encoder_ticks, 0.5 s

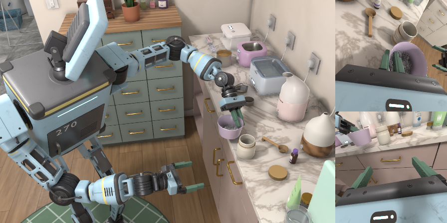R joints 56 -10 -41 73 -120 28 -48, 554 220 860, 42 90 -14, 90 -43 0, 110. L joints 94 89 -79 93 -58 33 -28, 545 523 927, 70 -34 -62, -28 -94 20, 11. Torso joints 401. Camera 1103 -377 1792, -60 53 -60, 69 72 -6
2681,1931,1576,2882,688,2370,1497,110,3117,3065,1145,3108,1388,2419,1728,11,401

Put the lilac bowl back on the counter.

2680,1932,1575,2881,691,2369,1495,110,3167,2988,1093,2839,1541,2508,1550,8,402
